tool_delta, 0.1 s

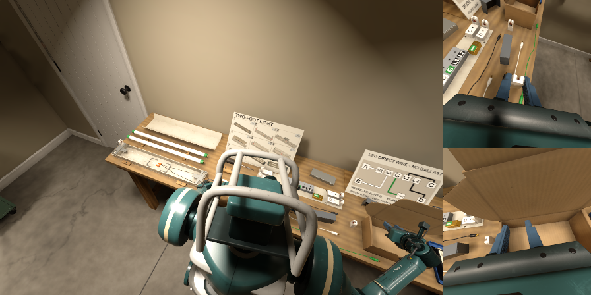R 788 919 324, 25 65 72, 95 -1 -32, 34. L 373 916 408, 71 66 -23, -30 -1 -95, 25. Base. Camera 1050, 1 76 65, 100 -1 0

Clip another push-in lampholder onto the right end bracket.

R500500500 L500500500500500500475 B503528499
